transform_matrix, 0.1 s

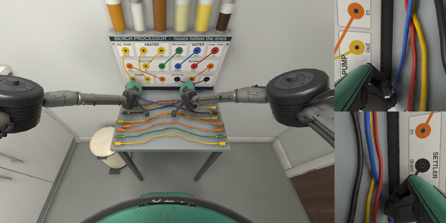R 643 -137 12, 43 -57 -70, 85 51 10, 0, tips 12 39 125, 16 54 126, 6 43 68, -10 40 61, -21 40 55. L 644 205 11, 41 59 -70, -86 50 -9, 1, tips 12 -37 124, 16 -60 125, 7 -45 66, -10 -41 59, -21 -40 53. Base. Head 0 50. Camera 101 0 579, 60 0 -80, 0 -100 0
right matrix: -0.300 0.854 0.425 0.643 0.640 0.511 -0.574 -0.137 -0.707 0.100 -0.700 0.012; gripper: 0.000; thumb: 0.012 0.039 0.125; index: 0.016 0.054 0.126; middle: 0.006 0.043 0.068; ring: -0.010 0.040 0.061; little: -0.021 0.040 0.055
left matrix: -0.294 -0.863 0.410 0.644 -0.641 0.496 0.586 0.205 -0.709 -0.091 -0.699 0.011; gripper: 0.001; thumb: 0.012 -0.037 0.124; index: 0.016 -0.060 0.125; middle: 0.007 -0.045 0.066; ring: -0.010 -0.041 0.059; little: -0.021 -0.040 0.053
base: 0.000 0.000 0.000
head: 0.002 0.873

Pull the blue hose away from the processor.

right matrix: -0.304 0.854 0.422 0.642 0.640 0.511 -0.573 -0.137 -0.705 0.096 -0.702 0.009; thumb: 0.017 0.057 0.119; index: 0.020 0.034 0.119; middle: 0.006 0.043 0.066; ring: -0.010 0.040 0.059; little: -0.021 0.040 0.054
left matrix: -0.301 -0.864 0.404 0.643 -0.641 0.497 0.585 0.206 -0.706 -0.083 -0.703 0.009; gripper: 0.000; thumb: 0.016 -0.050 0.120; index: 0.018 -0.046 0.120; middle: 0.006 -0.044 0.065; ring: -0.010 -0.041 0.057; little: -0.021 -0.041 0.052
